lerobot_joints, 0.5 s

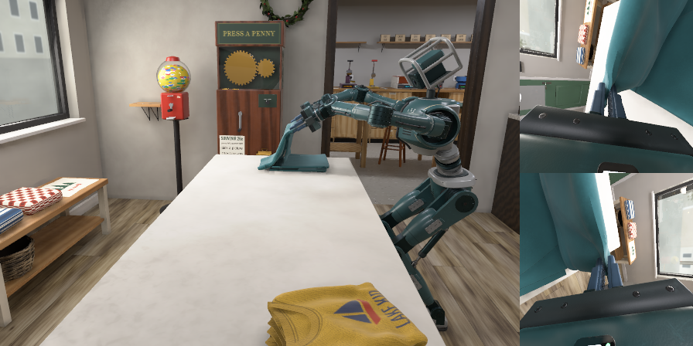R joints 110 32 -106 90 -123 47 -20, 667 -102 997, 82 19 -53, 54 4 84, 7. L joints 103 33 -96 93 -130 60 -17, 659 114 997, 84 -9 -53, -54 -3 -84, 8. Torso joints 267. Base. Camera 572 1932 1296, 13 -95 -27, -99 -13 0
{"right_j1.pos": 110.1, "right_j2.pos": 32.0, "right_j3.pos": -106.5, "right_j4.pos": 90.4, "right_j5.pos": -123.2, "right_j6.pos": 47.4, "right_j7.pos": -20.4, "right_grip.pos": 6, "left_j1.pos": 103.3, "left_j2.pos": 33.0, "left_j3.pos": -96.4, "left_j4.pos": 92.9, "left_j5.pos": -130.3, "left_j6.pos": 59.7, "left_j7.pos": -17.3, "left_grip.pos": 7, "t1.pos": 267.4, "forward.pos": 0.0, "left.pos": 0.0, "turn_left.pos": 0.0}

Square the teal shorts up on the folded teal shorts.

{"right_j1.pos": 110.1, "right_j2.pos": 32.1, "right_j3.pos": -106.5, "right_j4.pos": 90.6, "right_j5.pos": -123.5, "right_j6.pos": 47.4, "right_j7.pos": -20.2, "right_grip.pos": 4, "left_j1.pos": 103.3, "left_j2.pos": 33.1, "left_j3.pos": -96.4, "left_j4.pos": 93.0, "left_j5.pos": -130.4, "left_j6.pos": 59.7, "left_j7.pos": -17.2, "left_grip.pos": 7, "t1.pos": 267.5, "forward.pos": 0.2, "left.pos": 0.0, "turn_left.pos": 0.0}
